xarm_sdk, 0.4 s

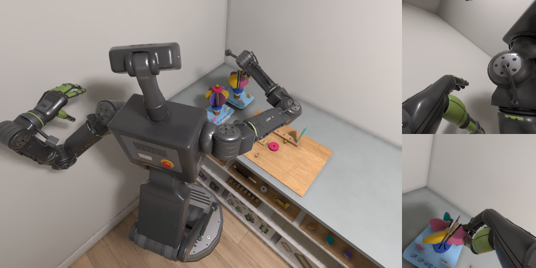R 606 -190 189, 15 9 -99, 93 -35 11, 0, tips 15 39 124, 24 54 125, 6 53 125, -10 41 62, -21 39 57. L 10 344 373, 69 14 -71, -73 17 -66, 96, tips 15 12 123, 21 -106 124, 4 -106 125, -13 -107 122, -28 -104 102. Base. Camera -345 -292 879, 57 23 -79, 33 -94 -4
right.set_servo_cartesian([606.1, -189.7, 188.9, 173.9, -7.8, 70.4])
right.set_gripper_position(4)
right.move_thumb(14.9, 38.5, 123.9)
right.move_index(23.7, 54.5, 125.4)
right.move_middle(5.7, 53.5, 125.3)
right.move_ring(-9.7, 40.8, 62.3)
right.move_little(-21.3, 39.5, 56.9)
left.set_servo_cartesian([10.2, 343.7, 373.4, -137.1, 12.8, -91.7])
left.set_gripper_position(850)
left.move_thumb(15.0, 12.0, 123.1)
left.move_index(21.1, -105.7, 124.2)
left.move_middle(4.0, -106.2, 125.3)
left.move_ring(-12.5, -106.9, 121.5)
left.move_little(-28.1, -104.4, 102.2)
base.move(0.0, 0.0, 0.0)

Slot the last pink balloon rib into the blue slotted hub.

right.set_servo_cartesian([606.8, -190.0, 181.2, 173.9, -7.8, 70.3])
right.set_gripper_position(0)
right.move_thumb(15.1, 41.3, 123.0)
right.move_index(23.3, 52.7, 125.0)
right.move_middle(6.5, 52.6, 125.0)
right.move_ring(-9.8, 40.6, 62.5)
right.move_little(-20.9, 39.4, 57.3)
